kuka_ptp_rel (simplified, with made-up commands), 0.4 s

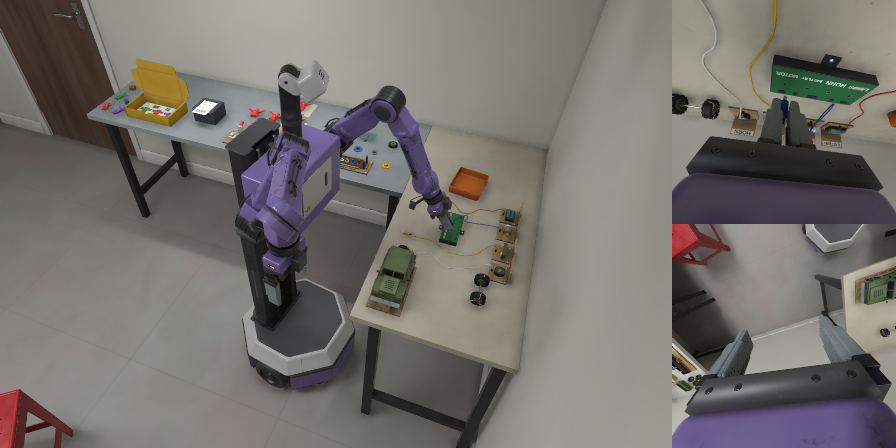R joints 159 -15 -67 84 69 -125 -17, 354 -476 1262, 0 0 -100, 0 100 0, 94. L joints 143 -7 -8 123 -26 15 28, 521 295 860, 54 9 -84, -16 99 0, 12. Torso joints 706. Base. Camera 785 -1008 2134, -35 61 -71, 87 50 0

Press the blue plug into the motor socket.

R: PTP_REL {A1 -0.08, A2 0.14, A3 0.01, A4 -0.11, A5 -0.01, A6 0.03, A7 -0.01}
L: PTP_REL {A1 -0.56, A2 -0.78, A3 -0.27, A4 0.24, A5 0.37, A6 2.08, A7 -0.51}
L: GRIP(0.0)
